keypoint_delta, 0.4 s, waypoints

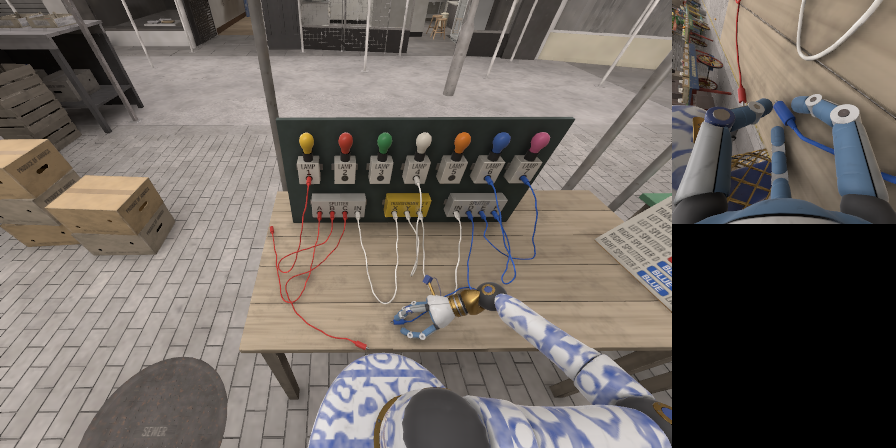R 200 758 332, -84 54 -2, 54 84 1, 33, tips 0 -24 147, 21 6 145, -27 6 146. Base. Head 0 46. Camera 774, 0 72 70, 100 0 0

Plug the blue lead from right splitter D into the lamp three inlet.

R498506502510515497493488497t500510500i494502502m512503500 B500500500 E499500
